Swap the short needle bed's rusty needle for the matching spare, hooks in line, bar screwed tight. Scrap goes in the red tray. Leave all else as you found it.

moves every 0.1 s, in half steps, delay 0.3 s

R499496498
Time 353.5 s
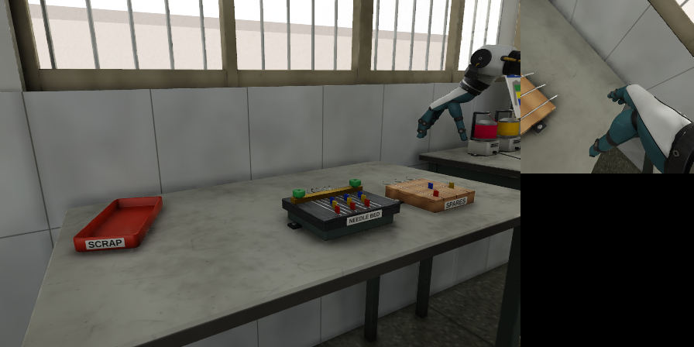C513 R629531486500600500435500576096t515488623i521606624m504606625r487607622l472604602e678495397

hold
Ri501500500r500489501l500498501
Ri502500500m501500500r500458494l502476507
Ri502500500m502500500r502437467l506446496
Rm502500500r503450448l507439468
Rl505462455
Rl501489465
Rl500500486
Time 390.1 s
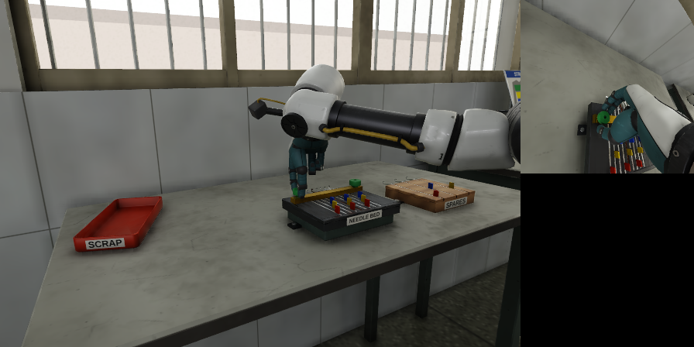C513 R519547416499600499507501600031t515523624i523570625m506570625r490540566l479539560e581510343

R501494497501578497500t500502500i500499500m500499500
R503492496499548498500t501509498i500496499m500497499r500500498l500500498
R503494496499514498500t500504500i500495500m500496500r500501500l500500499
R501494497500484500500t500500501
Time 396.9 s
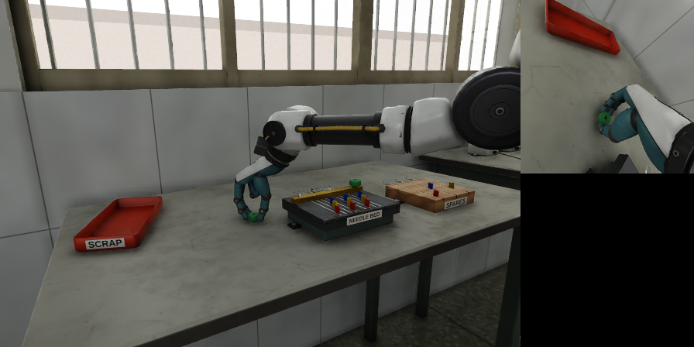C513 R493562420500600500416500555019t515529624i523562625m507563624r490543555l478542551e574504355

hold
Rm499495499
hold
hold
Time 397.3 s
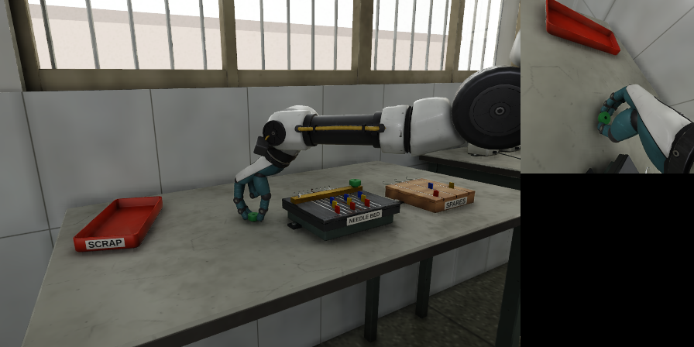C513 R493562420500600500416500555019t516529624i523562625m507563624r490543555l478542551e574504355

Rt501509498i499495499m500496499
Rt500502500i500499500m500499500
Rt500499500i500501500m500501500
Rt500497500i500503500m500504500
Rt500496500i500504500m500505500
hold
Ri500503500r500499502l500499501
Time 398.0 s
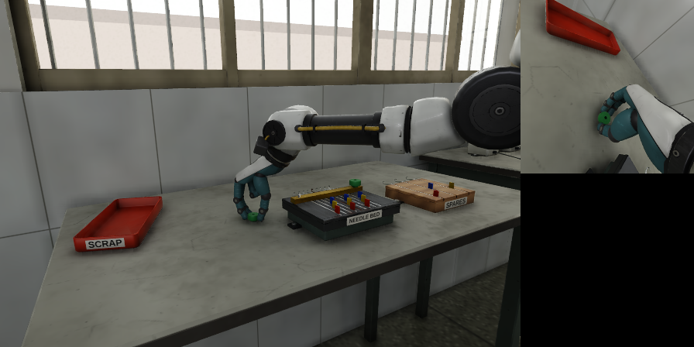C513 R493562420500600500416500555021t516528625i524563625m506564625r490543555l478542551e574504355

Ri500503500m501501500r500498506l501497503
R501490497t500498500i500504500m501502500r500498504l501498506
R501474497r500499507l500499503
R501450497l500500502
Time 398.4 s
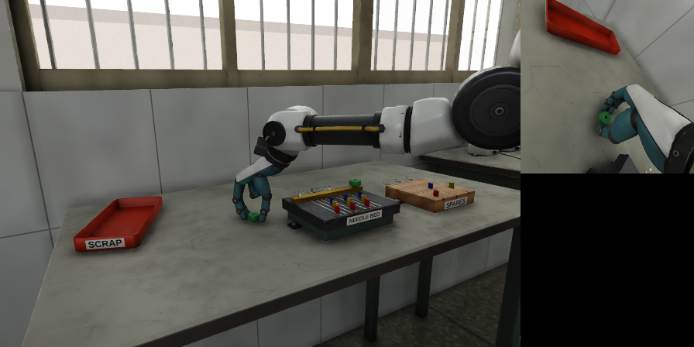C513 R493562420500600500416500555029t515524624i524568625m506569625r490542557l478542551e574504355

R499418498m500501500r500499505l500500502
R506402499500506500500r500500502
R531404506500530500500r500500501
R560426510499558498500l500500502
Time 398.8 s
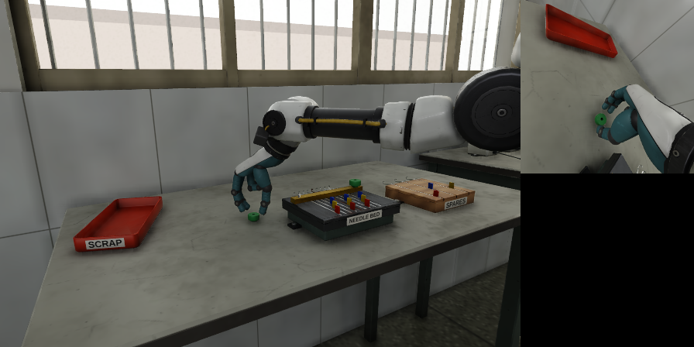C513 R493556420500600500416500555033t515523624i524571625m506571625r490541564l478540556e575504355

R583460513499580498500
R594484516500590500500
R600498520500596500500l501500501
R600498520502598499500
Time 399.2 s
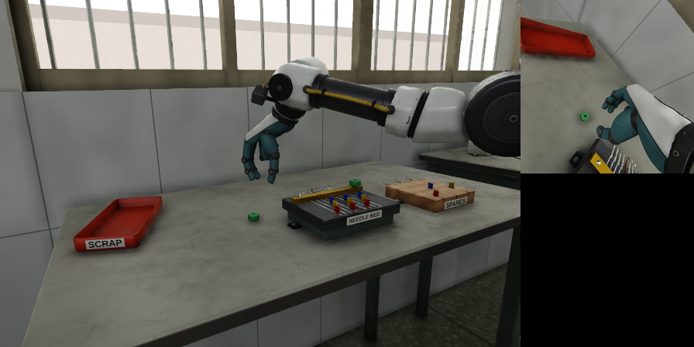C513 R499540421500600500429500570034t515523624i524571625m506571625r490540566l478540558e577506354

R600498520501598497500
R600498520501596497500
R600498520499596498500
R600500520499596498500
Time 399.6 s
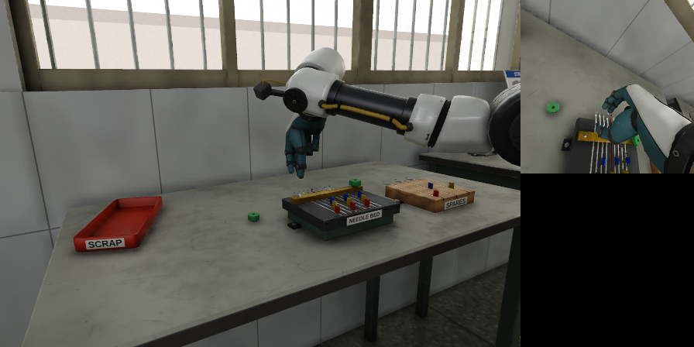C513 R521538426499600500494500600034t515522624i524571625m506571625r490540566l479540559e583509352

R599498521501598497500
R593504519501592497500
R569524512501566497500
R540542505499538498500
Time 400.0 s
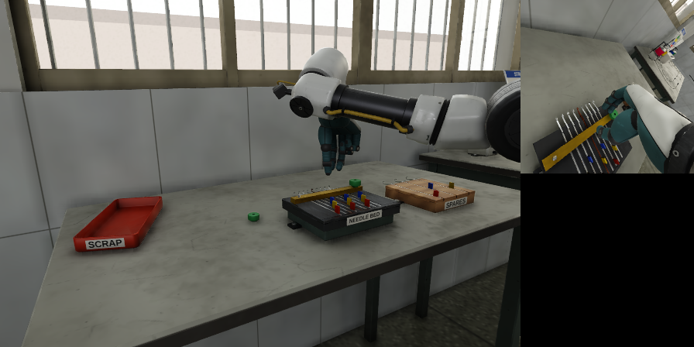C513 R541539430499600500557501582034t515522624i524571625m506571625r490540566l479540559e586508357

R516540500499516498500
R504526500t500507500i500493500m500494500
R501512497500500500500t500502500i500498500m500499500
Rt500508498i500496499m500497499r500500499l500500499
